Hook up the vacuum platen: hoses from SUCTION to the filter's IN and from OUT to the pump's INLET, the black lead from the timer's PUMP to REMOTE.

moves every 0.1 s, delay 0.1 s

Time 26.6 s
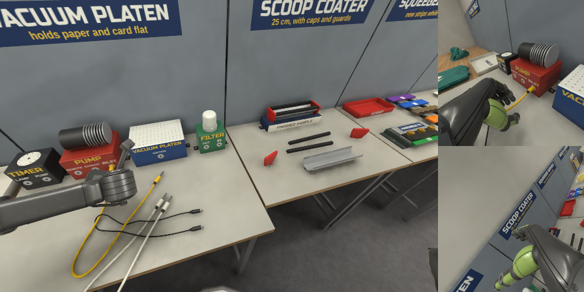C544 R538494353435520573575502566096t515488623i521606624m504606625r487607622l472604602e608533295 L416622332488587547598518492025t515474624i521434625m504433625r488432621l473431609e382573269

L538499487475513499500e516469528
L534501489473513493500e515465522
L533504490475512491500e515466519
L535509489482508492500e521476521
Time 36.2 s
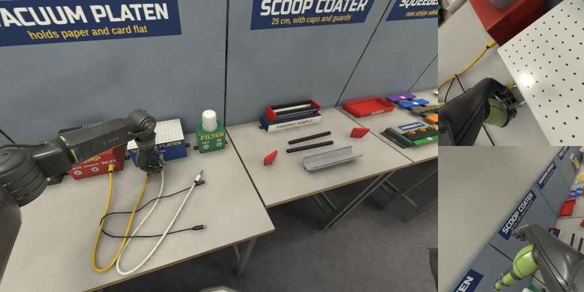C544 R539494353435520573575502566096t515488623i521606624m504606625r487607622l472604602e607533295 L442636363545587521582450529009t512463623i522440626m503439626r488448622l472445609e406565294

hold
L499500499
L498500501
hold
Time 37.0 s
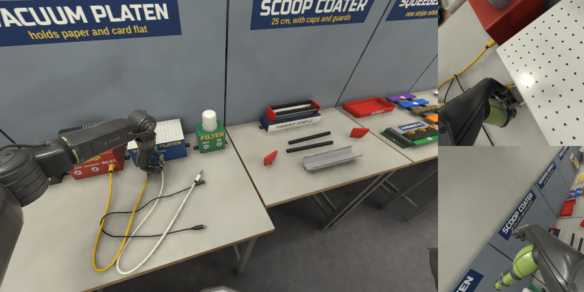C544 R539494353435520573575502566096t515488623i521606624m504606625r487607622l472604602e607533295 L441637363545587521582450529009t511463623i522440626m503439626r488448622l472445609e407565295

L499499500
hold
L499499499
L498499498
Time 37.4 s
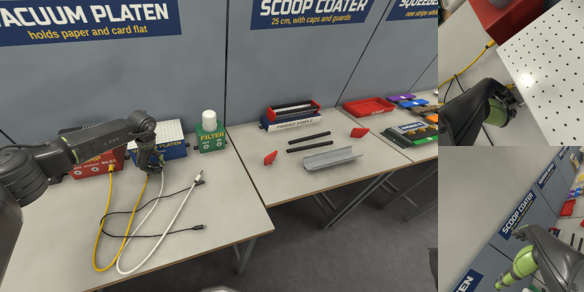C544 R539494353435520573575502566096t515488623i521606624m504606625r487607622l472604602e607533295 L441637363545587521582450529009t511463623i522440626m503439626r488448622l472445609e407565294

L497499498
L498499500
L499499501
hold
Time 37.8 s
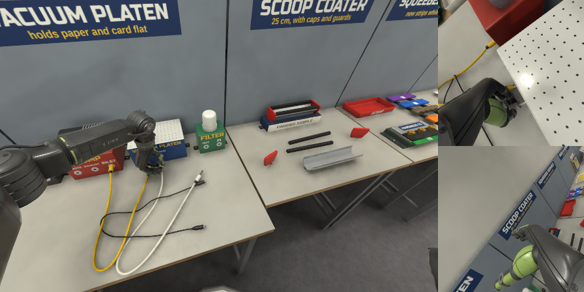C544 R538494353435520573575502566096t515488623i521606624m504606625r487607622l472604602e607533295 L441637363545587521582450529009t511463623i522440626m503439626r488448622l472445609e406565294

L499498501
hold
L499498500
L498498499
L498497499
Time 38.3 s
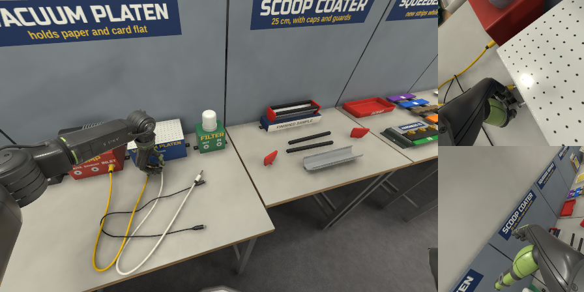C544 R539494353435520573575502566096t515488623i521606624m504606625r487607622l472604602e607533295 L441637363545587521582450529009t511463623i522440626m503439626r488448622l472445609e406565294

L499496498
L499497499
L498498500
L499499501
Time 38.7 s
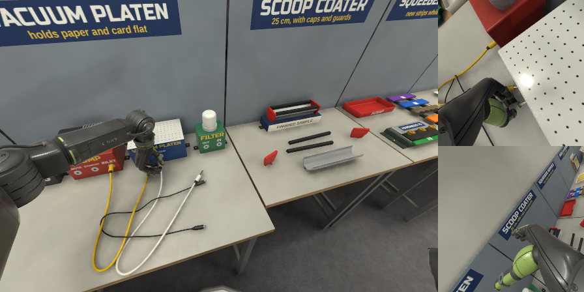C544 R539494353435520573575502566096t515488623i521606624m504606625r487607622l472604602e607533295 L441637363545587521582450529009t511463623i522440626m503439626r488448622l472445609e406565294

hold
L500499501
L500499501
L501498500
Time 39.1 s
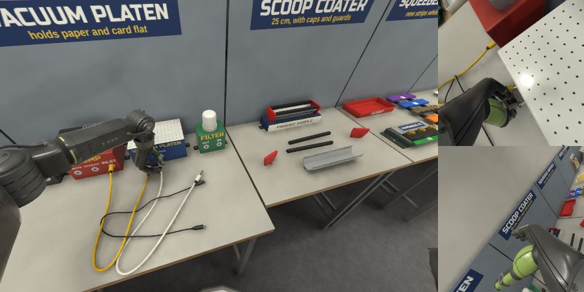C544 R539494353435520573575502566096t515488623i521606624m504606625r487607622l472604602e607533295 L440637363545587521582450529009t511463623i522440626m503439627r488448622l472445609e406565294

hold
L500497500
L501496499
hold
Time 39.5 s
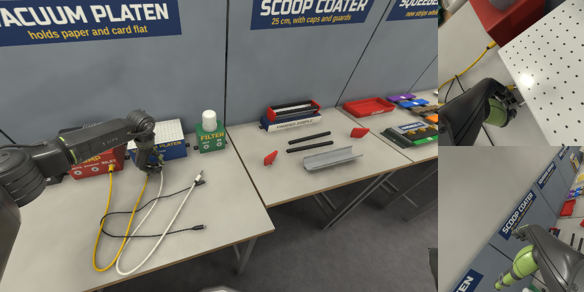C544 R539494353435520573575502566096t515488623i521606624m504606625r487607622l472604602e608533295 L441636363545587521582450529009t511463623i522440626m503439627r488448622l472445609e406565294

L501499500
L500500501
L499499501
L498499501
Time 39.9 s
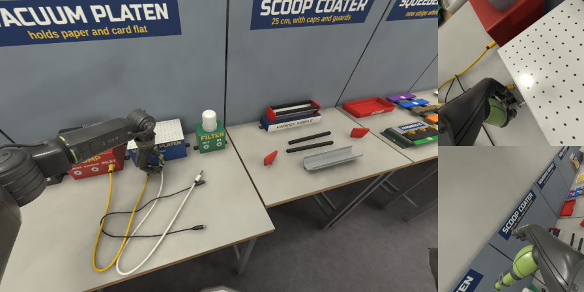C544 R539494353435520573575502566096t515488623i521606624m504606625r487607622l472604602e607533295 L441636363545587521582450529009t511463623i522440626m503439627r488448622l472445609e406565294

hold
L500498500
L501498499
L500499500
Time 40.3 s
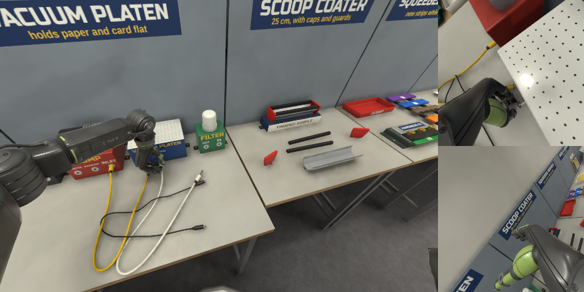C544 R539494353435520573575502566096t515488623i521606624m504606625r487607622l472604602e607533295 L441636363545587521582450529009t511463623i522440626m503439627r488448622l472445609e406565294

L499499501
hold
L499498502
hold
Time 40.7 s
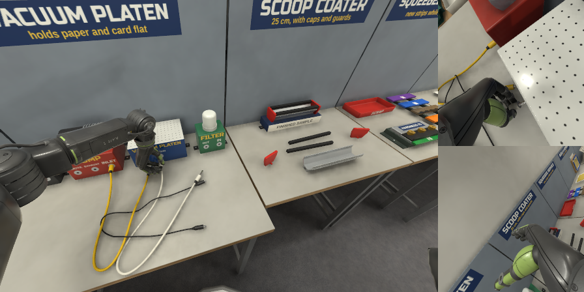C544 R539494353435520573575502566096t515488623i521606624m504606625r487607622l472604602e607533295 L441636363545587521582450529009t511463623i522440626m503439627r488448622l472445609e406565294

L501498501
L501499501
L500499501
L499499501
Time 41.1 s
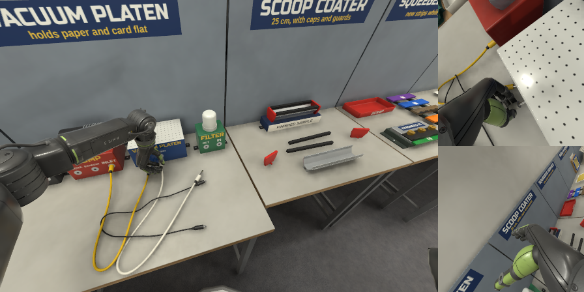C544 R539494353435520573575502566096t515488623i521606624m504606625r487607622l472604602e607533295 L441636363545587521582450529009t511463623i522440626m503439627r488448622l472445609e407565295

L499498502
hold
hold
L501499501
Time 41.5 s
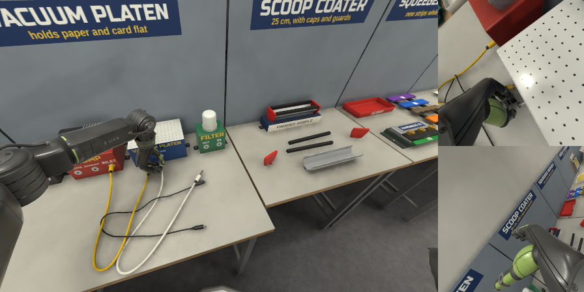C544 R538494353435520573575502566096t515488623i521606624m504606625r487607622l472604602e607533295 L441636364545587521582450529009t511463623i522440626m503439627r488448622l472445609e407565295

Lt508472488i498519493m502513495r500501500l500501500
hold
L499498502
hold
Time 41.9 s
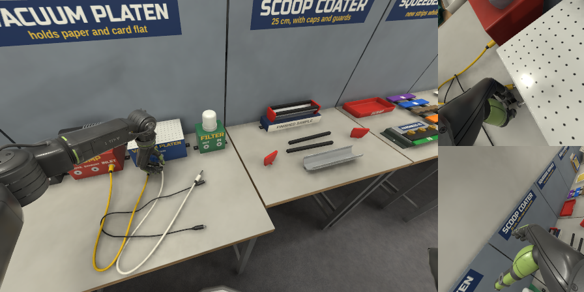C544 R538494353435520573575502566096t515488623i521606624m504606625r487607622l472604602e607533295 L441637364545587521582450529008t511462623i522440626m504438627r488449622l472446609e407565295

hold
L501498502
L502499501
L501499501
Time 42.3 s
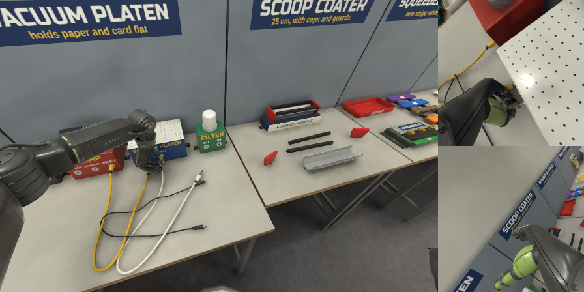C544 R538494353435520573575502566096t515488623i521606624m504606625r487607622l472604602e607533295 L441637364545587521582450529008t511462623i522440626m504438628r488449622l472446609e407565295

L499499501
hold
L499498502
hold
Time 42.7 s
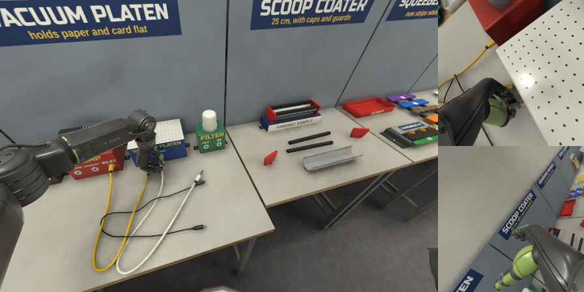C544 R538494353435520573575502566096t515488623i521606624m504606625r487607622l472604602e607533295 L441637364545587521582450529008t510462623i522440626m504438628r488449622l472446609e407565295

L499498503
hold
L499498503
L500498503501501500500
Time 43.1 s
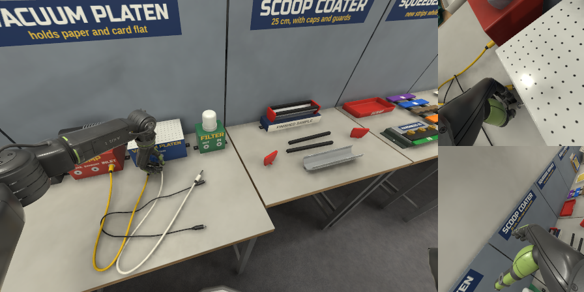C544 R539494353435520573575502566096t515488623i521606624m504606625r487607622l472604602e607533295 L441637364545587521582451529008t510462623i522440626m504437628r488449622l472446609e407565295

hold
L499498503
hold
L500497502
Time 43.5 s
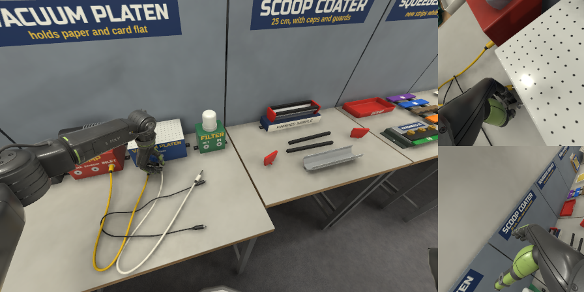C544 R539494353435520573575502566096t515488623i521606624m504606625r487607622l472604602e607533295 L441637364545587521582451529008t509462623i522441626m504437628r488449622l472446609e407565295

hold
hold
L499499501
L500499499
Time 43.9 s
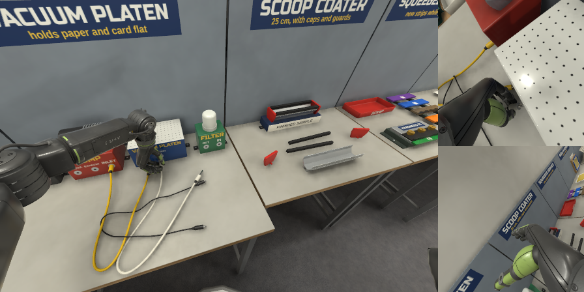C544 R538494353435520573575502566096t515488623i521606624m504606625r487607622l472604602e607533295 L441637364545587521582450528008t508462623i522442626m505437628r488449622l472446609e407565295

hold
L499499500t510472488i498518493m500515494r500501500l500501500
hold
L499499501
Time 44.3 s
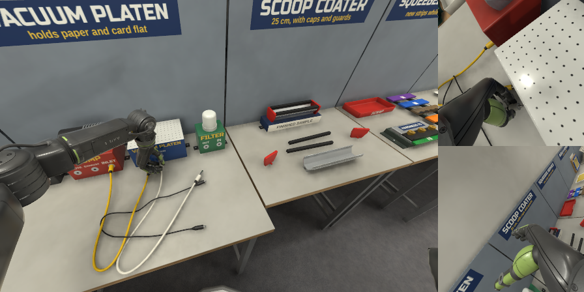C544 R539494353435520573575502566096t515488623i521606624m504606625r487607622l472604602e607533295 L441637364545587521582450528008t508463623i520442626m504438628r488450622l472447609e407565295

hold
L499499501
L499500501
L498501500
L499499499
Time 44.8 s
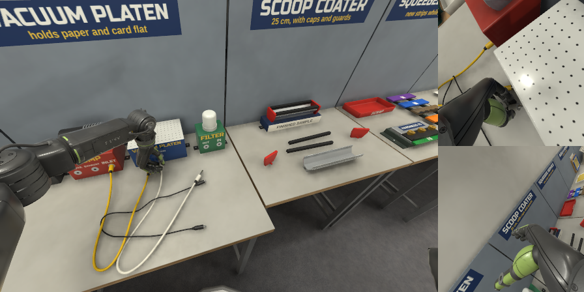C544 R539494353435520573575502566096t515488623i521606624m504606625r487607622l472604602e607533295 L441637365545587521582450528008t507463623i520442626m504438628r488450622l472447609e407565295

L499498500
L499498501501501500500
hold
L499498502501501500500
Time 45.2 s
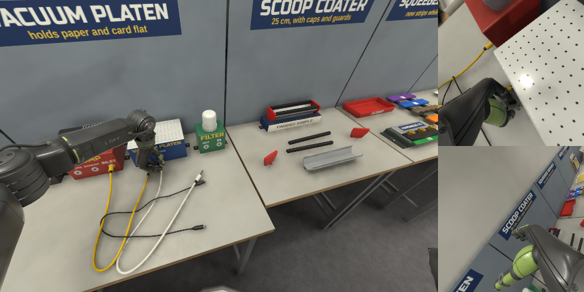C544 R539494353435520573575502566096t515488623i521606624m504606625r487607622l472604602e607533295 L441637365545587521582450527008t507463623i520442626m504438628r488450622l472447609e407565295

L499498502501501501500
L499499502501501501500
L499499502501502500500
L499499503501502500500
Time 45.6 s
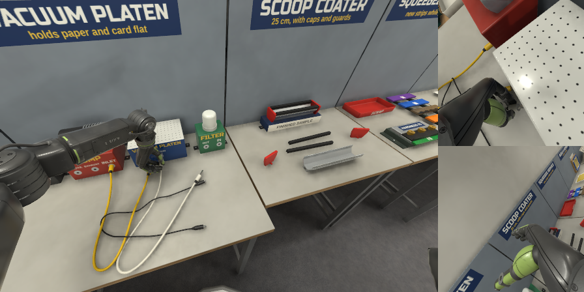C544 R539494353435520573575502566096t515488623i521606624m504606625r487607622l472604602e607533295 L441637365545587521583451525008t507463623i520443626m504438628r488450622l472447609e407565295

L499498503501502500500
L499498503
L499498503502501501500
L499498504502501501500
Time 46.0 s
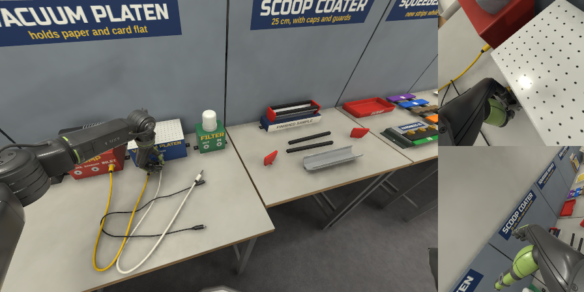C544 R538494353435520573575502566096t515488623i521606624m504606625r487607622l472604602e607533295 L440637365545587520584451523008t506463623i520443626m504437628r488450622l472447609e407565295

L499497503501501500500
L500497502501502500500t512471488i500518493m500516493l500501500
L499498501
L498498501501501500500
